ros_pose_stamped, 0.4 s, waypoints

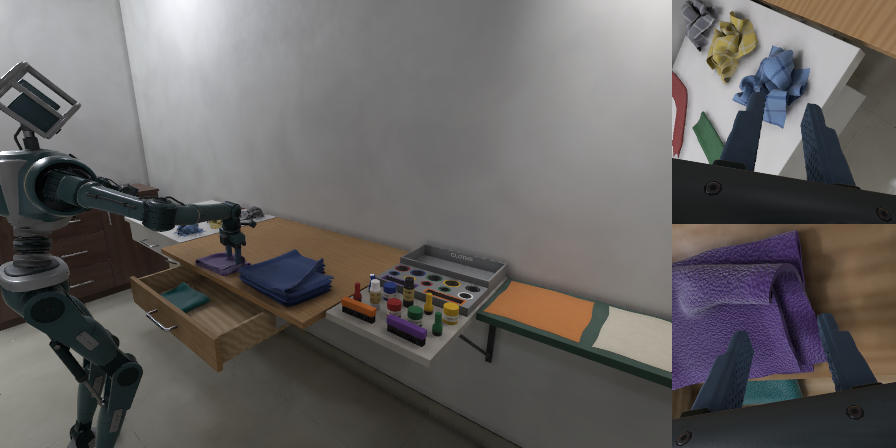R 510 -354 882, 9 21 -97, 0 -98 -21, 50. L 443 261 1003, 79 -19 -58, -61 -29 -74, 29. Base. Camera -189 -1526 1403, 71 64 -29, 66 -75 -1
right_pose: {position: {x: 0.5097, y: -0.3537, z: 0.8818}, orientation: {x: -0.993, y: 0.005, z: -0.047, w: 0.107}}
right_gripper: {position: 0.0500}
left_pose: {position: {x: 0.4432, y: 0.2612, z: 1.0030}, orientation: {x: -0.690, y: 0.562, z: -0.411, w: 0.199}}
left_gripper: {position: 0.0287}
base: {forward: 0.0000, left: 0.0000, turn_left: 0.000}

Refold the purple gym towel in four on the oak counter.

right_pose: {position: {x: 0.5047, y: -0.3591, z: 0.8387}, orientation: {x: -0.988, y: 0.004, z: -0.037, w: 0.151}}
left_pose: {position: {x: 0.4433, y: 0.2613, z: 1.0028}, orientation: {x: -0.690, y: 0.561, z: -0.411, w: 0.199}}
